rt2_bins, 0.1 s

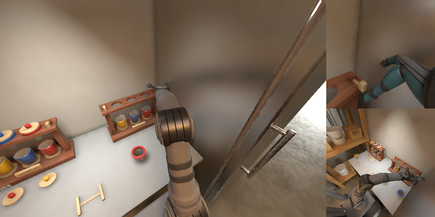R 615 -273 298, 68 -9 -72, 24 -91 33, 81, tips 13 -10 103, 20 88 105, 6 89 105. Base. Camera 12 112 710, 66 -42 -62, -54 -84 0

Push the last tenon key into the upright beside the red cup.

0 127 130 128 120 134 137 0 128 128 128 128 128 128 128 128 128 128 128 128
